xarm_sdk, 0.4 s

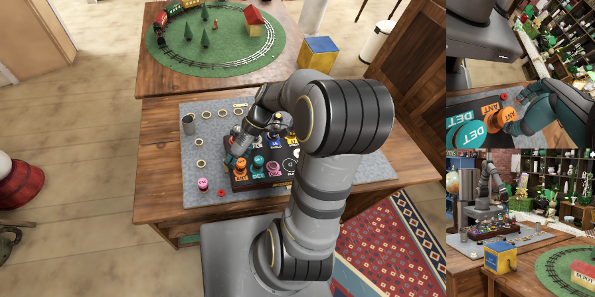R 344 45 139, 2 -2 -100, -52 85 -3, 45, tips 12 10 105, 18 68 106, 3 67 105. Base. Head -9 56. Camera 9 148 724, 55 -8 -83, -15 -99 0
arm.set_servo_cartesian([343.9, 45.0, 139.5, -178.2, 0.3, -148.6])
arm.set_gripper_position(472)
arm.move_thumb(12.3, 10.1, 104.6)
arm.move_index(17.8, 67.7, 105.8)
arm.move_middle(2.9, 67.2, 105.4)
base.move(0.0, 0.0, 0.0)
head.move(-8.6, 56.2)

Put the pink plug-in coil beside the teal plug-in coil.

arm.set_servo_cartesian([327.4, 127.7, 123.3, -179.1, 0.1, -139.4])
arm.set_gripper_position(487)
arm.move_thumb(12.4, 9.5, 104.6)
arm.move_index(17.8, 68.7, 105.8)
arm.move_middle(3.0, 68.1, 105.4)
base.move(0.1, 0.2, 0.0)
